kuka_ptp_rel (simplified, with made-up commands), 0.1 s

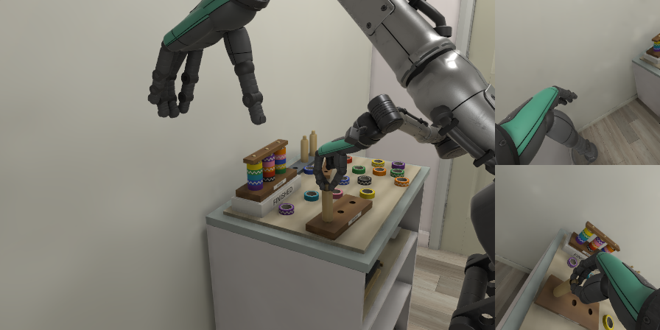R joints 47 23 -59 120 10 -104 69, 449 -24 132, 8 -1 -100, 99 -13 8, 2, tips 15 39 123, 24 58 125, 6 56 124, -10 43 56, -22 42 51. L joints 11 87 36 108 89 -95 16, 405 437 422, 0 0 -100, -100 0 0, 96, tips 15 12 123, 21 -106 124, 4 -106 125, -13 -107 122, -28 -104 102. Torso joints 276. Base. Camera 105 811 532, 53 -77 -36, -83 -55 -5

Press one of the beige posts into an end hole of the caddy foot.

R: PTP_REL {A1 -0.12, A2 -0.01, A3 -0.12, A4 -0.01, A5 -0.15, A6 0.06, A7 0.08}
R: GRIP(0.0)
